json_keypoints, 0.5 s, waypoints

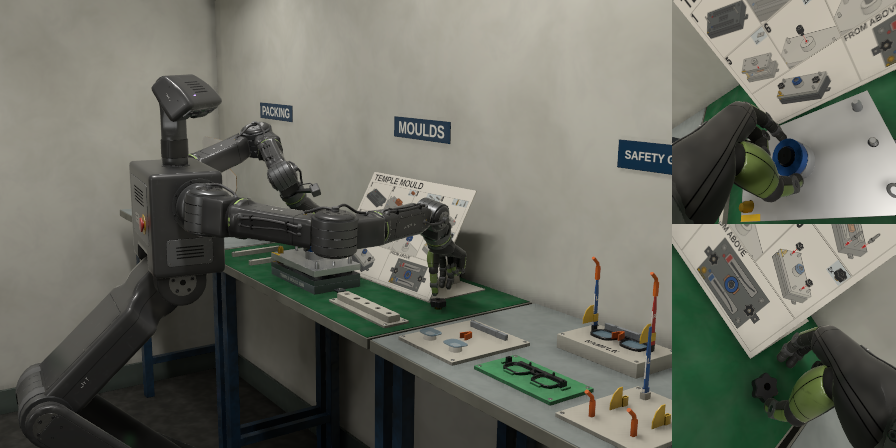R 583 -298 55, 0 1 -100, 79 61 0, 50, tips 15 15 124, 24 79 126, 6 79 126, -10 41 65, -21 39 59. L 402 59 100, -1 1 -100, -92 -40 1, 30, tips 15 -16 124, 15 -77 125, 6 -45 63, -10 -43 56, -22 -42 51. Base. Camera -385 -1927 600, 38 90 -20, 92 -39 -1
{"right": {"points": [583.2, -298.8, 174.7, 555.0, -319.2, 54.7, 610.2, -276.9, 54.7], "thumb": [14.6, 14.7, 124.5], "index": [23.7, 79.3, 125.5], "middle": [6.5, 79.3, 125.6], "ring": [-9.7, 40.6, 65.4], "little": [-21.1, 38.7, 59.4]}, "left": {"points": [403.4, 57.4, 220.0, 379.0, 48.7, 100.2, 424.7, 68.6, 99.9], "thumb": [14.7, -15.9, 124.4], "index": [15.2, -76.9, 125.2], "middle": [6.4, -44.7, 63.0], "ring": [-10.1, -43.2, 55.9], "little": [-21.8, -41.8, 51.1]}, "base": [0.0, 0.0, 0.000]}

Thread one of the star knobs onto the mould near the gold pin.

{"right": {"points": [583.1, -298.4, 174.9, 554.9, -318.9, 54.9, 610.4, -276.5, 54.9], "thumb": [14.8, 14.3, 124.5], "index": [23.5, 79.2, 125.6], "middle": [6.4, 78.9, 125.5], "ring": [-9.7, 40.6, 64.9], "little": [-21.6, 38.8, 59.5]}, "left": {"points": [402.7, 58.2, 225.8, 375.1, 48.0, 106.0, 427.3, 70.8, 105.6], "thumb": [14.7, -11.1, 124.4], "index": [15.1, -81.9, 125.2], "middle": [6.4, -43.2, 73.0], "ring": [-10.0, -39.7, 63.2], "little": [-21.0, -39.1, 58.2]}}
